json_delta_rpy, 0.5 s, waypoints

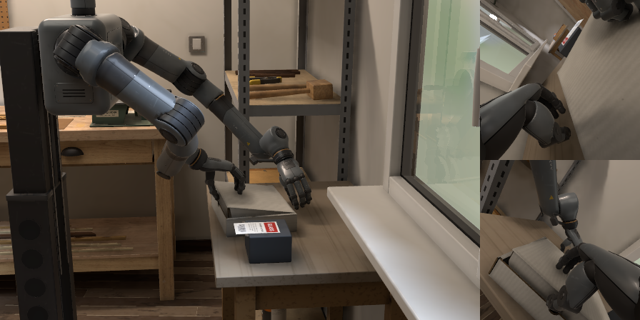R 427 92 84, 26 8 -96, 91 32 27, 52, tips 17 12 123, 27 80 124, 6 82 125, -15 76 121. L 640 121 36, 29 -12 -95, -21 96 -18, 27, tips 17 -25 124, 25 -69 125, 6 -69 125, -15 -69 121. Base. Camera 446 -1736 699, 1 96 -27, 100 -1 0

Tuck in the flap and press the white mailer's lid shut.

{"right": {"position": {"x": -5.1, "y": -2.7, "z": -2.5}, "rotation": {"roll": -1.1, "pitch": 3.7, "yaw": -0.1}, "grip": 0.74, "thumb": {"thumb_x": 0.0, "thumb_y": -11.1, "thumb_z": 0.0}, "index": {"index_x": 1.0, "index_y": 13.0, "index_z": 0.5}, "middle": {"middle_x": 0.0, "middle_y": 11.3, "middle_z": 0.0}, "ring": {"ring_x": -1.0, "ring_y": 14.8, "ring_z": 0.0}}, "left": {"position": {"x": 0.3, "y": 0.0, "z": -0.2}, "thumb": {"thumb_x": 0.6, "thumb_y": -0.5, "thumb_z": 0.3}, "index": {"index_x": 0.0, "index_y": -0.8, "index_z": 0.1}, "ring": {"ring_x": -0.2, "ring_y": 0.0, "ring_z": 0.0}}, "base": {"forward": 0.1, "left": 0.0, "turn_left": 0.0}}
